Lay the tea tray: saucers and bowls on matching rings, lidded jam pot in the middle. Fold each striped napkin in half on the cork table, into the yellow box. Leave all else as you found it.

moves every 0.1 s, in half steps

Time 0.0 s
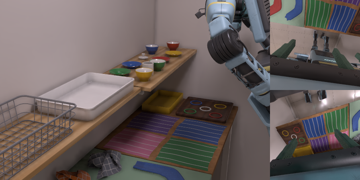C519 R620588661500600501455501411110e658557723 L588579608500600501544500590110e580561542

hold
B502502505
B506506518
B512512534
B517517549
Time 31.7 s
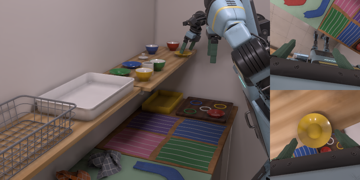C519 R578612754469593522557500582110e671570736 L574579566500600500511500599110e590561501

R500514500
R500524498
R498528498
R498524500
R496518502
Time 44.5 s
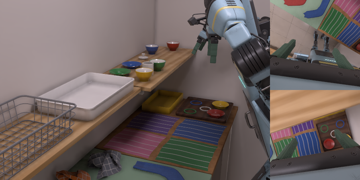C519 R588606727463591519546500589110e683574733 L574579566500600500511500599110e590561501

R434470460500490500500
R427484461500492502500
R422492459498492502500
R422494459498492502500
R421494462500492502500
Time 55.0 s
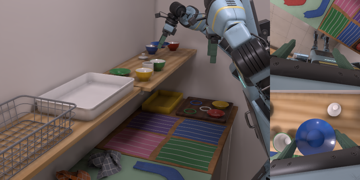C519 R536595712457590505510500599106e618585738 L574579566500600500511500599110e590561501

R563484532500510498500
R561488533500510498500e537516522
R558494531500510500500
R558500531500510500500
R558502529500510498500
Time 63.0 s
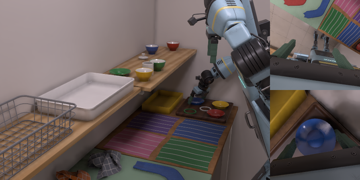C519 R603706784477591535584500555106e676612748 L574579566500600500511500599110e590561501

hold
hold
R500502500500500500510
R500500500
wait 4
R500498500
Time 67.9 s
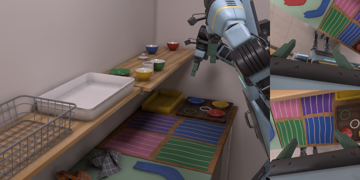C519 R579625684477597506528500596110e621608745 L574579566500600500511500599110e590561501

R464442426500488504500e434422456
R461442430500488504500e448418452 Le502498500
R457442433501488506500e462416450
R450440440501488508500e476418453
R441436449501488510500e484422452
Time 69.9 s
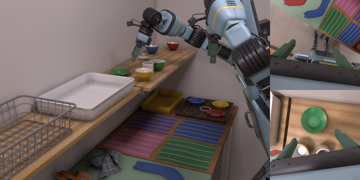C519 R498599654458591501503500600110e580580692 L574579566500600500511500599110e590561500

R464536503
R468538502
R468538500
R470534500
R474530499
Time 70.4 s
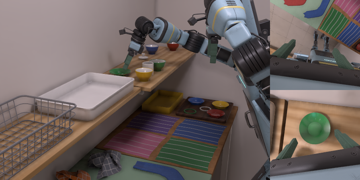C519 R489609654458591501503500600110e577585687 L574579566500600500511500599110e590561500

R482520500
R492510501
R498502500
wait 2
R500502500
R500504500
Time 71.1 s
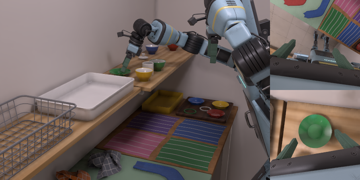C519 R487611655458591501503500600110e576587685 L574579566500600500511500599110e590561500

R498512500
R498518500
R498522500
R498524500
R496522500
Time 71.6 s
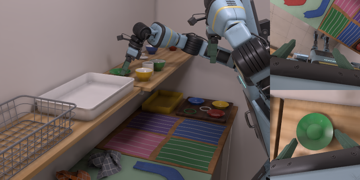C519 R486616655458591501503500600110e575589687 L574579566500600500511500599110e590561500

R494516501
R492508501500500502500
R490504501
R488502500
R488500500
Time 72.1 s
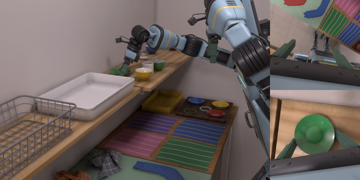C519 R484619655457590501503500600110e574591685 L574579566500600500511500599110e590561500

R488500500
R490500499
R494500501
R496500500
hold
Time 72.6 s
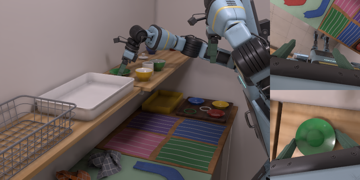C519 R482619655457590501503500600110e574591682 L574579566500600500511500599110e590561500

hold
hold
R500500500500500500495
hold
R500500500500500500495
hold
R500500500500500500495
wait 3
R500498500
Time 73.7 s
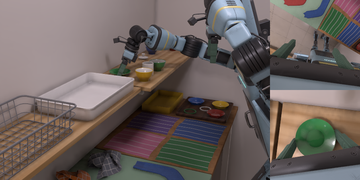C519 R482619655457590501503500600107e574591682 L574579566500600500511500599110e590561500

R500494500
R500488500
R500486500
R500488500
R500492500
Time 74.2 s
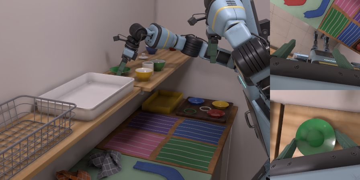C519 R482616655457590501503500600107e574590680 L574579566500600500511500599110e590561500

hold
R500498500
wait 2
R502498500
R502496504
R508492515
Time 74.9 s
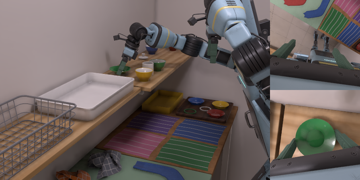C519 R482615656457590501503500600107e574589680 L574579566500600500511500599110e590561500

R516486528
R522476544500502498500
R527470555
R532470559
R536472560500502500500
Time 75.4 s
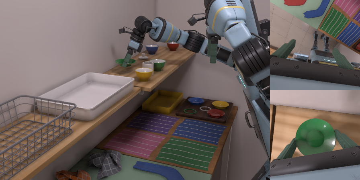C519 R489608669458591502504500600107e578587693 L574579566500600500511500599110e590561500

R540476560e532484564
R542482561500502500500
R546486561
R548488559498502498500
R548490559500502498500
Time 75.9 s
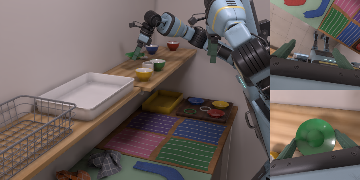C519 R502604685458591502506500600107e588585712 L574579566500600500511500599110e590561501

R548490559500504500500
R549490556
R551492554
R557496549
R562502543
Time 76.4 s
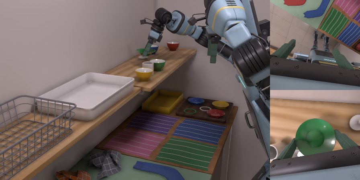C519 R516603700457590503508500600107e600587727 L574579566500600500511500599110e590561501

R565504538
R567504536500502498500
R567506534
R569506534
R569506534
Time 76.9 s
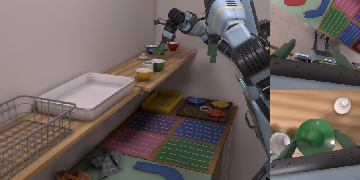C519 R535604709458591503508500600107e615592739 L574579566500600500511500599110e590561501

R569506534
R567506534e564514530
R567506534e562516526
R568506532
R570510529500498498500
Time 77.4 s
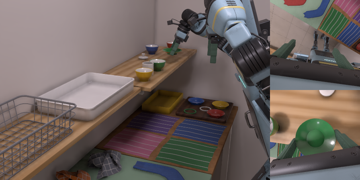C519 R554607718458591503508500600107e632597747 L574579566500600500511500599110e590561500

R570508529
R570508527500498500500
R570510525
R572510525
R572510527500498500500
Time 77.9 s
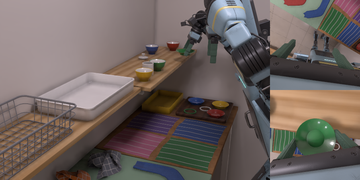C519 R574609725457590502507500600107e649606751 L574579566500600500511500599110e590561500

R570510525
R570512525500498498500
R568514526
R560522525500498500500
R549532522
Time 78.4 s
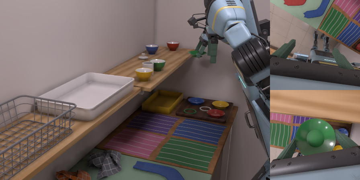C519 R592614732457590502505500600107e667615750 L574579566500600500511500599110e590561500

R537548520500498500500
R525562519500496500500
R518570518e552536479
R516572516500498500500e550534478
R514572516500496500500e552534477
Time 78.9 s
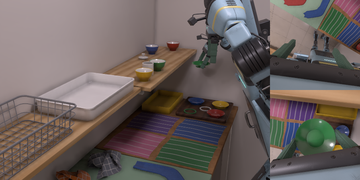C519 R598632737457590500502501600107e682625745 L574579566499600500511500599110e590561500

R516572516e547526474
R516572516500498500500e545528474
R514568516500496500500e541520475
R516576516e539522475
R514568516502498502500e537522471
